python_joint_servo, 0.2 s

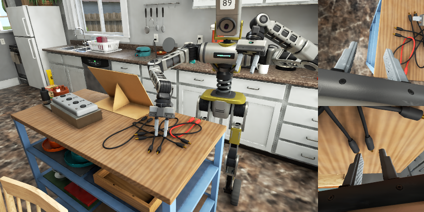R joints 79 28 -83 66 -112 64 -151, 647 -164 975, 43 9 -90, -21 98 0, 30. L joints 97 41 -59 114 -101 103 54, 459 137 1247, 55 -13 -83, -24 -97 -1, 50. Torso joints 479. Base. Camera 1364 180 1471, -82 -40 -41, -42 91 -3
right.servo_j([1.374, 0.482, -1.455, 1.143, -1.950, 1.118, -2.642])
right.gripper.move(0.030)
left.servo_j([1.685, 0.711, -1.023, 1.983, -1.759, 1.790, 0.942])
left.gripper.move(0.050)
torso.move(0.479)
base.move(0.000, 0.000, 0.000)

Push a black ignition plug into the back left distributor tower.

right.servo_j([1.355, 0.460, -1.459, 1.096, -1.956, 1.084, -2.661])
